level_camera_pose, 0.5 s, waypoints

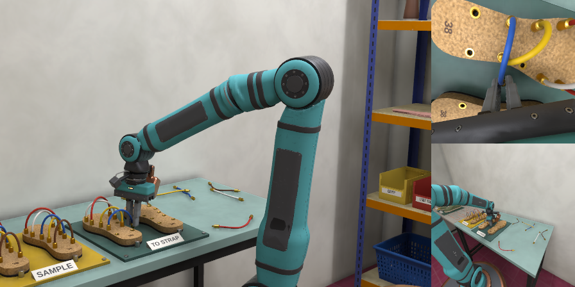R -241 591 1639, -8 100 -4, -93 -6 37, 10. Camera 627, 0 21 98, 100 -1 0
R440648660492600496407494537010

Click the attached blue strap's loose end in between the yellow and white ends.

R438641660488598484411496545000
